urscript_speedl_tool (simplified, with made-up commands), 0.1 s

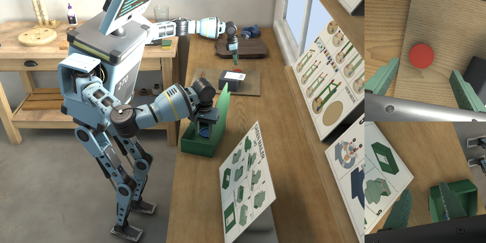R 52 900 1175, 0 100 5, -94 -2 35, 44. L 297 1031 2082, 20 98 -5, -17 -1 -98, 80. Base. Camera 1938, -2 58 81, 100 4 0

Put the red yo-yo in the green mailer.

right: speedl(in_tool([0.000, 0.000, 0.000, 0.00, 0.00, 0.00]), a=5)
right: rq_move(153)
left: speedl(in_tool([-0.002, -0.039, 0.240, 0.00, 0.00, 0.00]), a=5)
left: rq_move(69)
set_base([0.000, 0.000, 0.00])
